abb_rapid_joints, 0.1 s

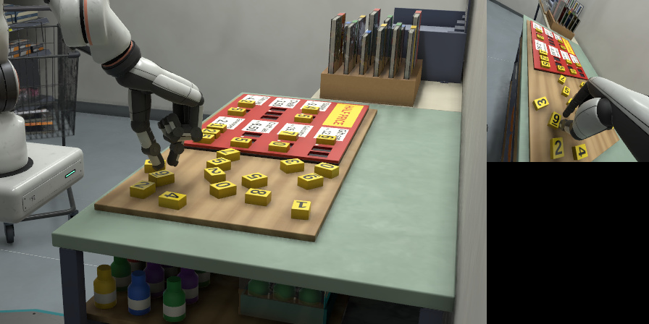R joints 36 8 108 21 79 -128, 522 -154 925, 3 2 -100, 64 77 3, 0, tips 21 52 177, 23 81 179, 9 62 106, -14 57 94, -30 56 85. Torso joints 396. Base. Camera 949 -1244 1319, -24 91 -33, 96 26 2
MoveAbsJ [35.6,8.4,108.3,20.5,79.2,-127.6], vmax, fine, tool0;
g_MoveTo 0.0;
Set_thumb [21.2,52.1,176.6];
Set_index [23.0,80.8,178.5];
Set_middle [9.1,61.7,105.7];
Set_ring [-13.8,57.0,93.9];
Set_little [-29.8,55.6,84.7];
Set_torso [396.0];
Set_base [0.0,0.0,0.0];

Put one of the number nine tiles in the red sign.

MoveAbsJ [35.7,8.4,108.2,20.2,79.7,-128.1], vmax, fine, tool0;
g_MoveTo 2.1;
Set_thumb [21.2,47.1,176.6];
Set_index [22.0,85.8,178.5];
Set_middle [9.1,61.9,105.2];
Set_ring [-13.9,57.2,94.1];
Set_little [-30.3,55.5,84.9];
Set_base [-0.1,0.0,0.0];
